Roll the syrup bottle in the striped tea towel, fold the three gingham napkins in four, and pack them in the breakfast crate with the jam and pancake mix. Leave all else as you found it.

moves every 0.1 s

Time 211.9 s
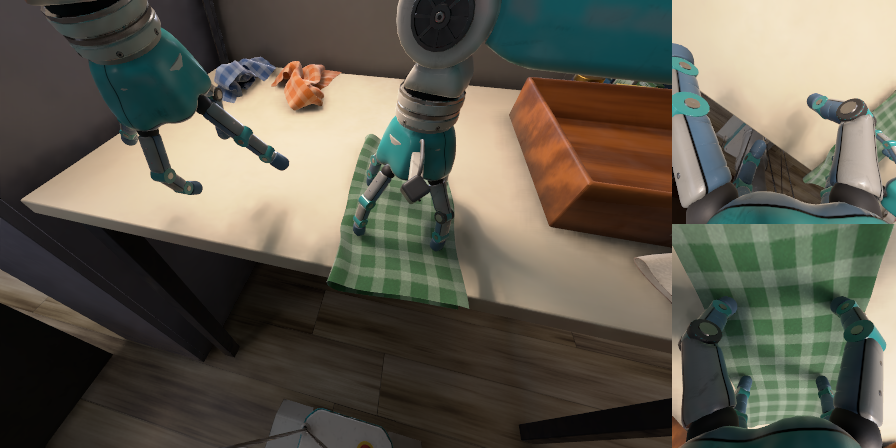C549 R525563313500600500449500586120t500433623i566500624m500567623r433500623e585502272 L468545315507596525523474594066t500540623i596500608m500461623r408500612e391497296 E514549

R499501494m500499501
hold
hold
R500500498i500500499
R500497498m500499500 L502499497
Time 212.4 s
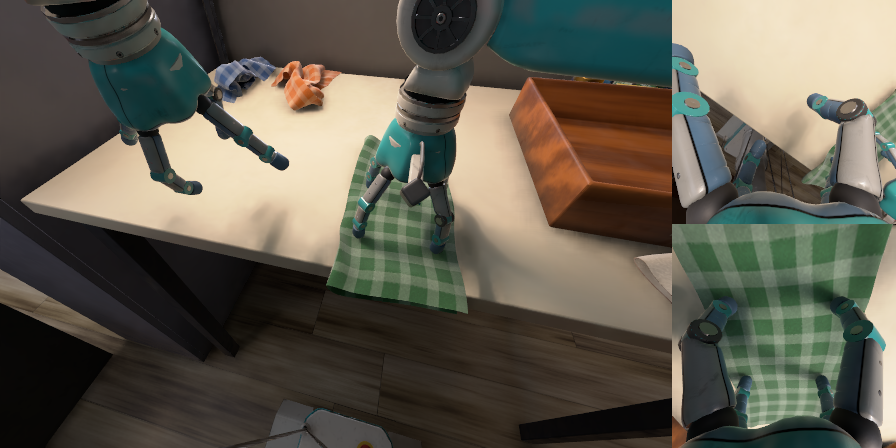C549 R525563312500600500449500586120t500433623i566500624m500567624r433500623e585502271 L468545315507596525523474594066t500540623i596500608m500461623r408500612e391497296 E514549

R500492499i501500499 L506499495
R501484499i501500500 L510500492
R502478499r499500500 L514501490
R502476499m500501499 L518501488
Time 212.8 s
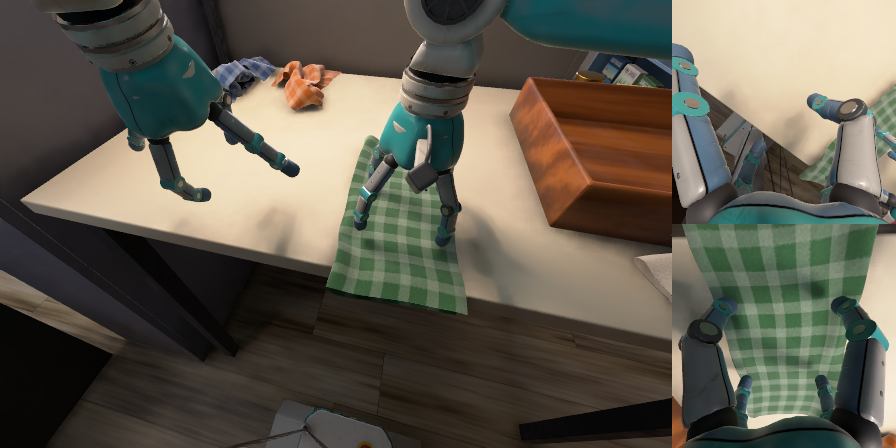C549 R525557312500600500449500586119t500434623i567500623m500566624r434500623e586500272 L472545312507596525523474594066t500540623i596500608m500461623r408500612e395499298 E514549

R503476499 L522501486501500500500
R506478499m500501500 L524502486502501500500
R510479498 L526502486502501500500
R513479498 L527501486502500499500e529503511
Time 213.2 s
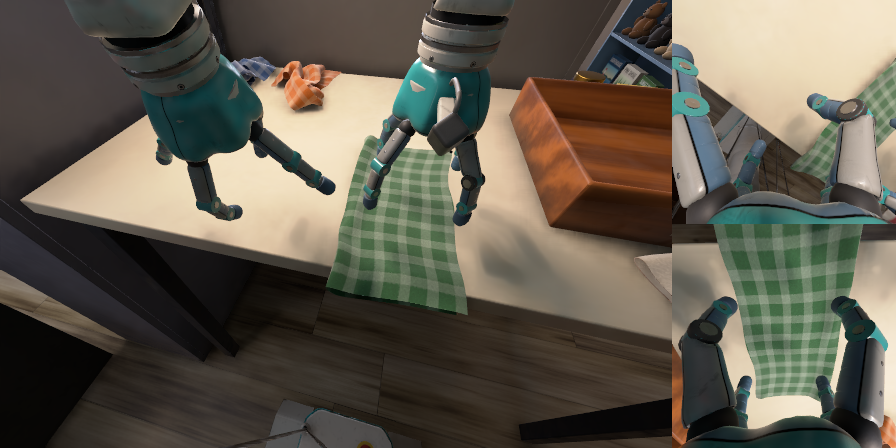C549 R528548312500600500449500586120t500434623i567500623m500567623r433500623e590496273 L482546306507596527524472593066t500540623i596500608m500461623r408500612e406505300 E514549

R515480498 L527501486502500499500e530492516
R519481498 L526502487502500500500e531491515
R522482498 L527502486e532493512
R525483498 L526502486501500499500e532494509
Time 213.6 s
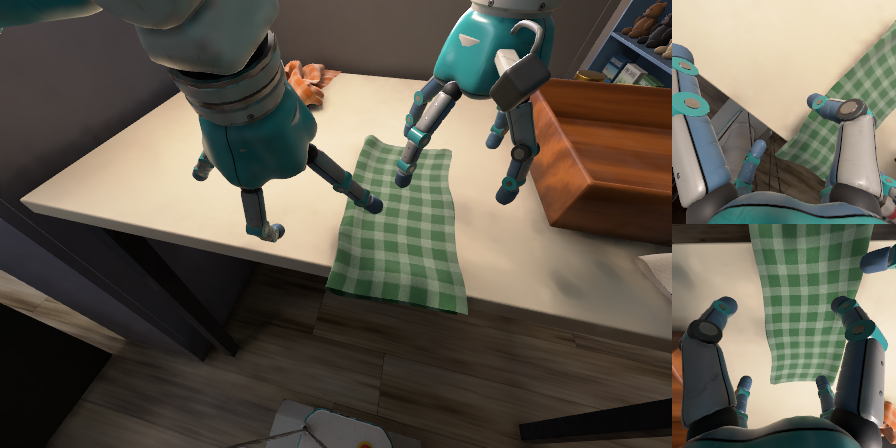C549 R536540311500600500449500586120t500434623i567500623m500567623r433500623e597493272 L493547301507595530524469592066t500540623i596500608m500461623r408500612e420502306 E514549

R528484498 L526503487502500499500e532493508
R531485499 L525504487e533493506
R534487498 L525504487502500500500e532497503
R537488498 L524505487e530498501
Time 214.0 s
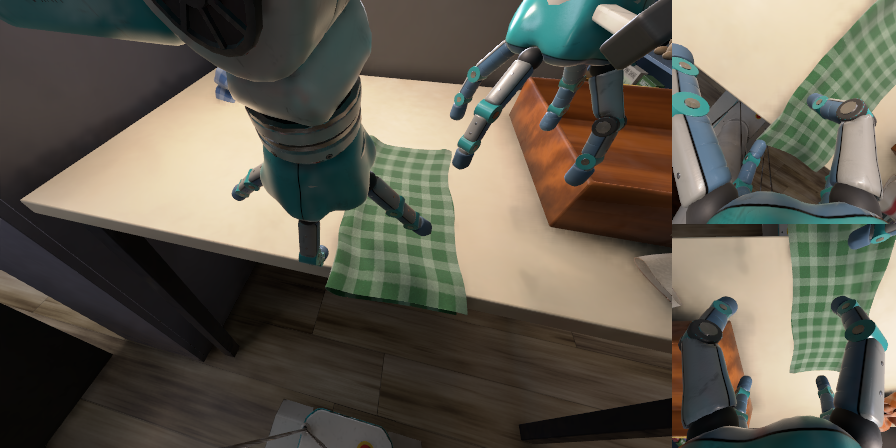C549 R549534311500600500449499586120t500434623i567500623m500567623r433500623e608489268 L504549295508594532523467591066t500540623i596500608m500461623r408500612e434499309 E514549

R539490497499499499500 L523507488e529496500
R541491498 L522509488e526500498
R541493498 L520512489e522507494
R537495498 L517512490e518509493
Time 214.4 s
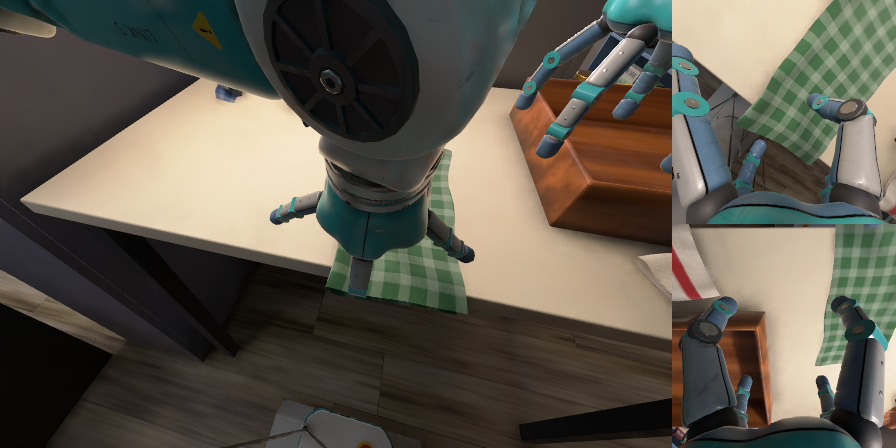C549 R567531310500600499448501586120t500434623i567500623m500567623r433500623e619486261 L514554290508594533523466591066t500540623i596500608m500461623r408500612e445500308 E514549

R532496498 L514511492
R524497498 L510508494
R517498499 L507505496
R508499499 L503502497
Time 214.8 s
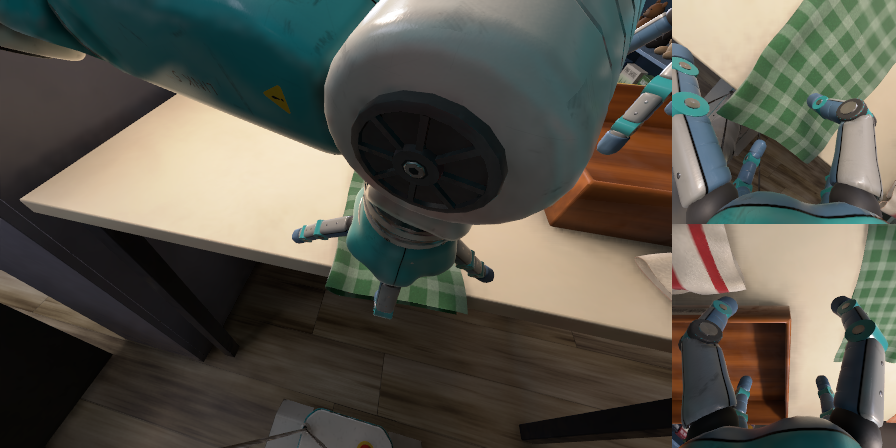C549 R578530310500600499448501586120t500434623i567500623m500567623r433500623e625484256 L519558288508594533523466591066t500540623i596500608m500461623r408500612e450502305 E514549

hold
hold
R500499500
hold
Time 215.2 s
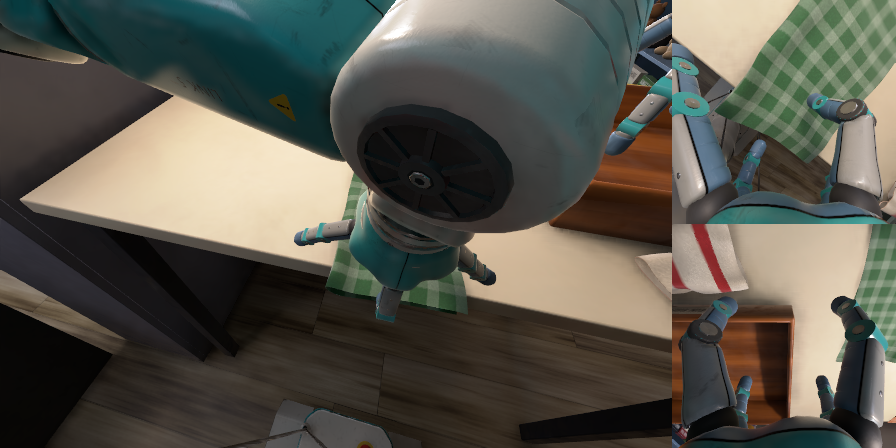C549 R578530310501600499448501586120t500434623i567500623m500567623r433500623e625484255 L519558288508594533523466591066t500540623i596500608m500461623r408500612e451502305 E514549

L500499500
L500501500
L500504499
L500507499
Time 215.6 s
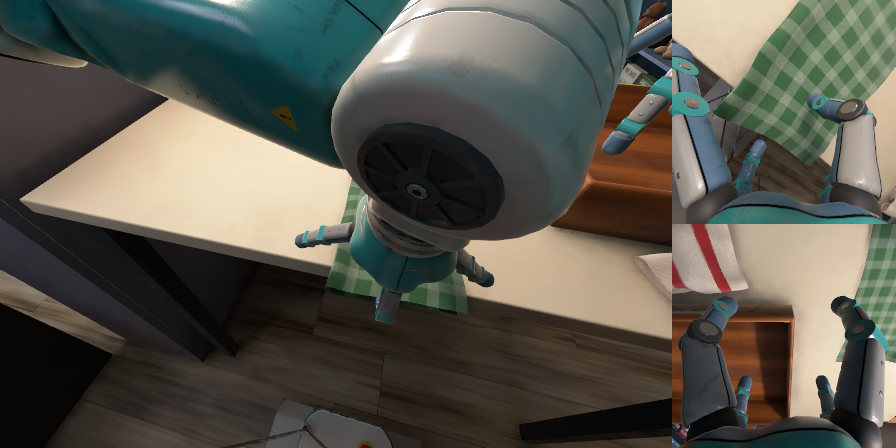C549 R578530310501600499448501586120t500434623i567500623m500567623r433500623e625484255 L519560288508594533524466591066t500540623i596500608m500461623r408500612e451503305 E514549

L499508499
L499508499
L500508499
L500507499
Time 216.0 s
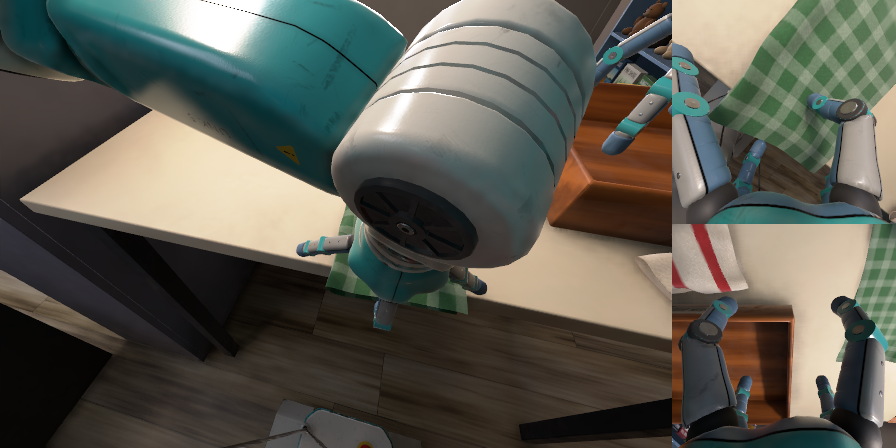C549 R578530310501600499448501586120t500434623i567500623m500567623r433500623e625484255 L519564288508594533524466591066t500540623i596500608m500461623r408500612e450504304 E514549

L500505499
L500502499
hold
L499499499
hold
L500499500t500495500m500504500
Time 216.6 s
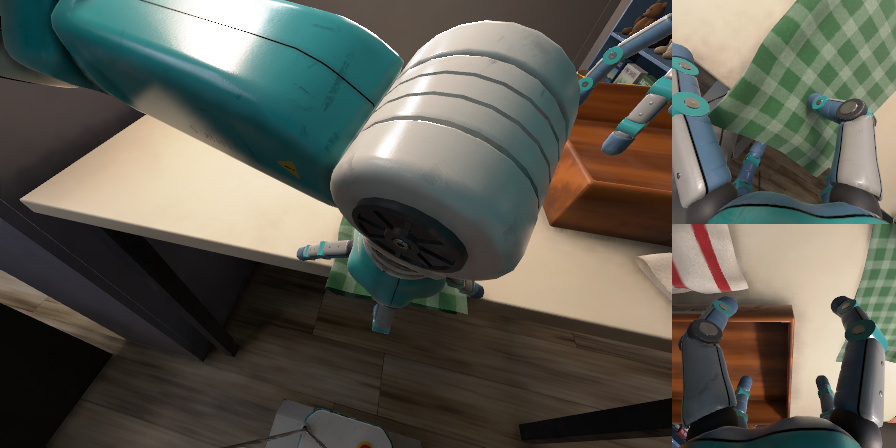C549 R578530310501600499448501586120t500434623i567500623m500567623r433500623e625484255 L519565287508594533524466591066t500540623i596500608m500461623r408500612e450505304 E514549

L501499502m500505500
L501499504t500495500m500505500
L501498505t500494500m500505500
L501498504t500494500m500506500
